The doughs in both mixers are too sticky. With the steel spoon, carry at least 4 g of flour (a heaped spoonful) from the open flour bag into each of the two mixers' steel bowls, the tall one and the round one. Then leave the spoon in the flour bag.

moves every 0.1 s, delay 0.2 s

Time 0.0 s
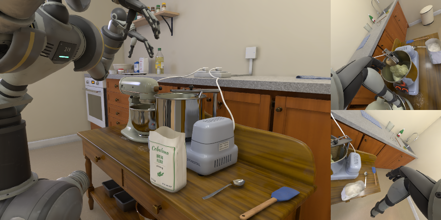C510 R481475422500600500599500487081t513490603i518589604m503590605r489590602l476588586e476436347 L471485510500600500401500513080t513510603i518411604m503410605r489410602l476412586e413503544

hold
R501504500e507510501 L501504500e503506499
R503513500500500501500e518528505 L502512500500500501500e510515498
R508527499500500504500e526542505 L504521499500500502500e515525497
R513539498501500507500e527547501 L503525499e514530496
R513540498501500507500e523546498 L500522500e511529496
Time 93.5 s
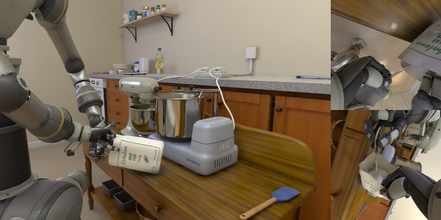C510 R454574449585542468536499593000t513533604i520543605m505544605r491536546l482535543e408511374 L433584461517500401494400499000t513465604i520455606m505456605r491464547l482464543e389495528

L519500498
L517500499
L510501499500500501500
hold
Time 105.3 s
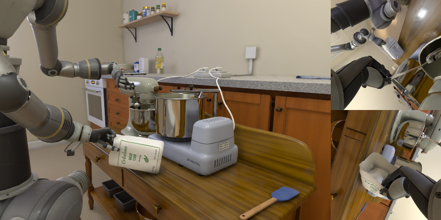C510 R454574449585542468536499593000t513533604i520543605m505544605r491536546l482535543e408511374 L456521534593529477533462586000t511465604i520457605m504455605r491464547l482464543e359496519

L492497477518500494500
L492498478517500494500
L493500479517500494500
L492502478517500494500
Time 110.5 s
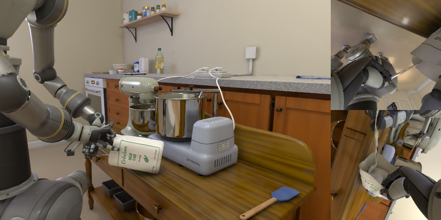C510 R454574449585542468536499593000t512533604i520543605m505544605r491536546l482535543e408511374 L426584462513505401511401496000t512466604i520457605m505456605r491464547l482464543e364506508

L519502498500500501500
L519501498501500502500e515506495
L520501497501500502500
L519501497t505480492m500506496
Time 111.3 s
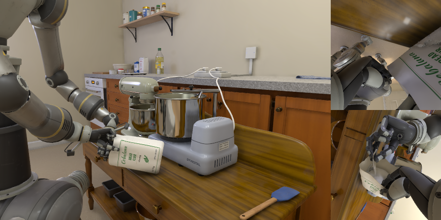C510 R454574449585542468536499593000t512533604i520543605m505544605r491536546l482535543e408511374 L442585460513506401515401496000t512466604i520457605m505455605r491464547l482464543e377510505

L491500501500500497500
L490500501500500497500
L490500501499500497500
L490500501499500496500
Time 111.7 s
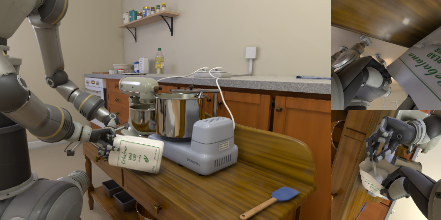C510 R454574449585542468536499593000t512533604i520543605m505544605r491536546l482535543e408511374 L439586460513506401513401496000t512466604i520457605m505455605r491464547l482464543e374509505

L488500501500500496500
L488500501500500496500
L488500502499500496500
L489500502499500495500
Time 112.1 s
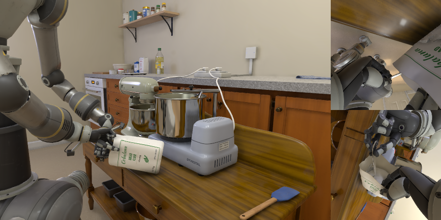C510 R454574449585542468536499593000t512533604i520543605m505544605r491536546l482535543e408511374 L435586460513505401507400496000t513466605i520457605m505456605r491464547l482464543e369508505

L489500501499499495500
L488500501499500495500
L486500501500500496500
L486499501500500497500
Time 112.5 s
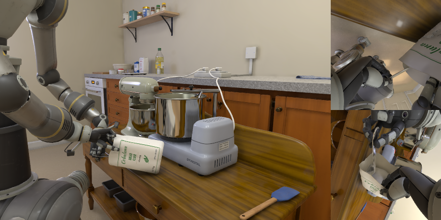C510 R454574449585542468536499593000t512533604i520543605m505544605r491536546l482535543e408511374 L430586461514502401501400498000t513466605i520457606m505456604r491464547l482464543e364507505

Rt505517493i498492497 L484499501499500497500
L483499502499500497500
L482499502500500497500
L481500502500500497500e485496495
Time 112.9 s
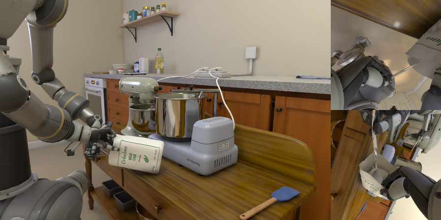C510 R454574449585542468536499593000t513533604i520543605m505544605r491536546l482535543e408511374 L423585462514501401496400498000t513466605i520457606m505456604r491464547l482464543e358505505

L482500502
L486500501500500498500
L491499501
L496499501
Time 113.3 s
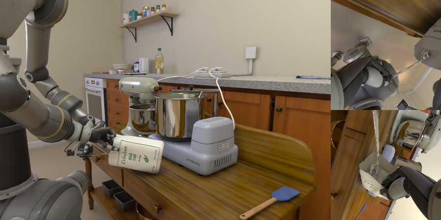C510 R454574448585542468536499593000t513532604i519543605m505544605r491536546l482535543e408511374 L415585463514501401492400498000t513466605i520457606m505456604r491464547l482464543e353503503

hold
L500501500
hold
hold
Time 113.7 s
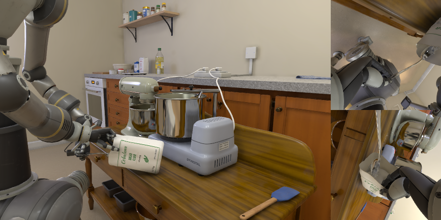C510 R454574449585542468536499593000t513532604i519543605m505544605r491536546l482535543e408511374 L414585463514501401491400498000t513466605i520457606m505456604r491464547l482464543e352503503

hold
hold
hold
Lt503480491i496514493m500505498
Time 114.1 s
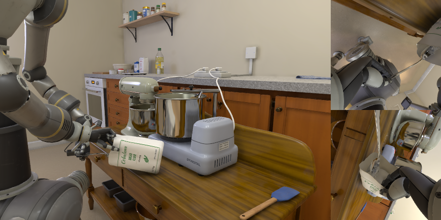C510 R454574449585542468536499593000t513532604i519543605m505544605r491536546l482535543e408511374 L414585463514501401491400498000t513466605i520457606m505456604r491464547l482464543e352503503

hold
L501500500
L505500500500499501500i494511495m499506497
L510500500501498502500
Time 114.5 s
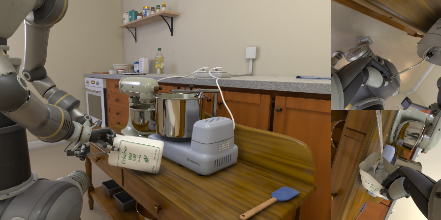C510 R454574449585542468536499593000t513532604i519543605m505544605r491536546l482535543e408511374 L414585463514501401491400498000t513466605i522458605m506455605r491464547l482464543e352503503

L516500500502496504500
L520500500502496505500i499517492
L521500500502497504500
L521500499502497504500
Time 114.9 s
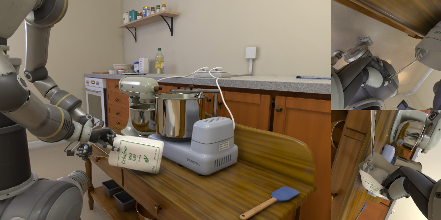C510 R454574448585542468536499593000t513532604i519543605m505544605r491536546l482535543e408511374 L419585463518503402496400496000t512465604i515456606m505457604r491464547l482464543e355504504

L521501498501498503500t501480491i497515493m500504498
L520501498500500502500
L519501499500500502500i496513494
L520500499501500503500
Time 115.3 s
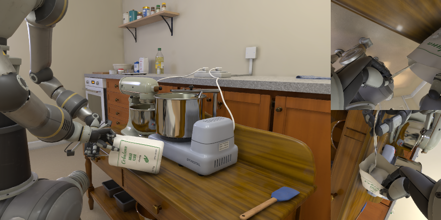C510 R454574448585542468536499593000t513532604i519543605m505544605r491536546l482535543e408511374 L428585462521506402501400494000t514466605i521456606m505457605r491464547l482464543e361506505

L520500498e516506497
L519501498500500502500e516506496
L518501498500500503500e516506498
L516501499e514504499
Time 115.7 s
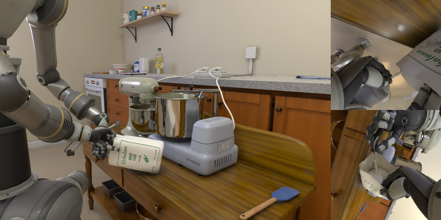C510 R454574449585542468536499593000t513532604i519543605m505544605r491536546l482535543e408511374 L437586462520507402504400494000t514466605i519456606m506456605r491464547l482464543e368509504

L509501500m499506497
L501500500
L495500501500500499500
L491500501500500498500
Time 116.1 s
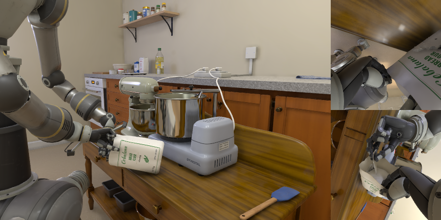C510 R454574448585542468536499593000t513532604i519543605m505544605r491536546l482535543e408511374 L442586461520508402507400494000t513465604i519457606m506455605r491464547l482464543e372510504

L489500501500500497500
L489500501
L489500501499499498500
L489500501499499497500
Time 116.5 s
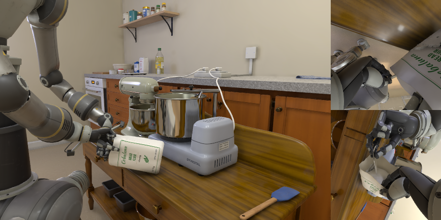C510 R454574449585542468536499593000t513532604i519543605m505544605r491536546l482535543e408511374 L438586462520507402504400493000t513465604i519457606m506456605r491464547l482464543e368509504

L488499501500500497500
L488499501500500497500
L488499501499500497500
L487499501499500497500
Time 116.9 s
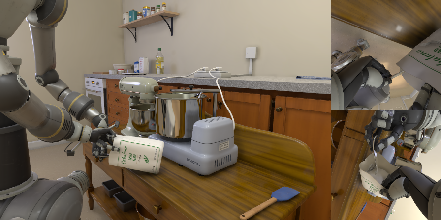C510 R454574449585542468536499593000t513532604i519543605m505544605r491536546l482535543e408511374 L433586462521506402500400494000t513466604i519456606m505456605r491464547l482464543e363507504

L487499501500500496500
L486499500500500496500
Rt503518493m500493497 L484499500499500497500t500481491
L482499500499500498500
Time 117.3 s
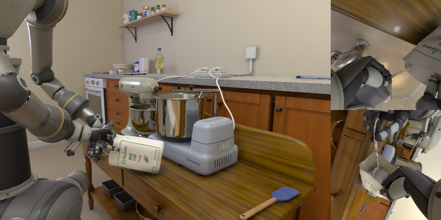C510 R454574449585542468536499593000t513532604i519543605m505544605r491536546l482535543e408511374 L428585463521504402495400495000t513466604i519456606m505456605r491464547l482464543e358506503

L481499500500500497500
L481499500500500497500
L481499500500500498500
L485499500500500498500
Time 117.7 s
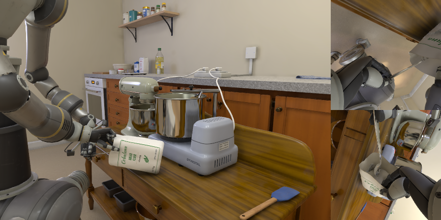C510 R454574449585542468536499593000t512533604i520543605m506544605r491536546l482535543e408511374 L420585463521503402491401495000t513466604i519456606m505456605r491464547l482464543e352503503

L489500500e491498494
L493500500499500499500
hold
hold
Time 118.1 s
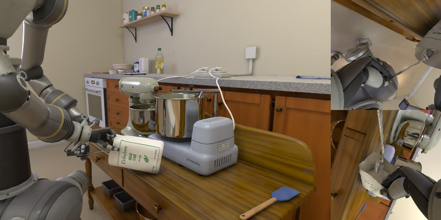C510 R454574449585542468536499593000t512533604i520543605m506544605r491536546l482535543e408511374 L414585463521502402489401496000t513466604i519456606m505456605r491464547l482464543e348502501

hold
hold
hold
hold
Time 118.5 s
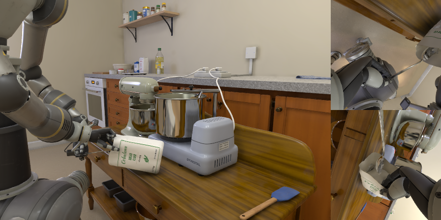C510 R454574449585542468536499593000t512533604i520543605m506544605r491536546l482535543e408511374 L413585463521501402488401496000t513466604i519456606m505456605r491464547l482464543e348502501

Rt505518492
hold
hold
Li497512495
